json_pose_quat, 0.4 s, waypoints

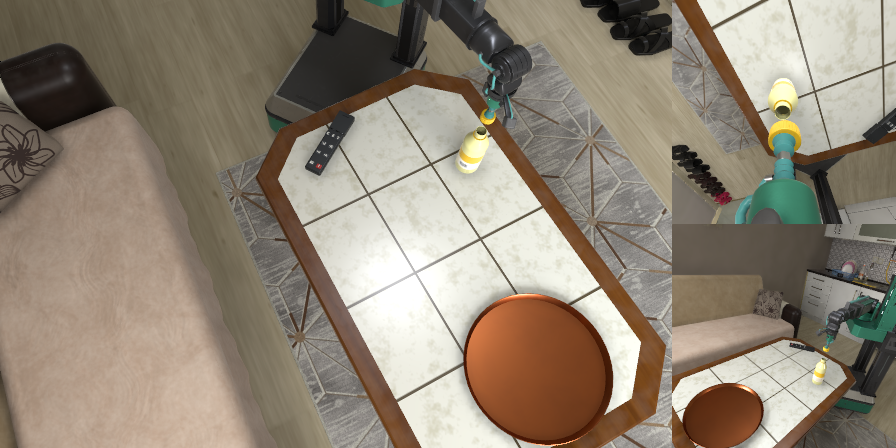R 371 576 841, 0 0 -100, 73 -68 0, 0. Camera 1200 592 1985, -32 -18 -93, -46 89 -1
{"arm": {"position": [0.371, 0.576, 0.841], "rotation": [0.001, -0.917, -0.399, -0.003], "gripper": 0.000}}

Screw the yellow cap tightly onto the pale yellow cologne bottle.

{"arm": {"position": [0.365, 0.575, 0.840], "rotation": [-0.002, -0.913, -0.409, 0.000]}}
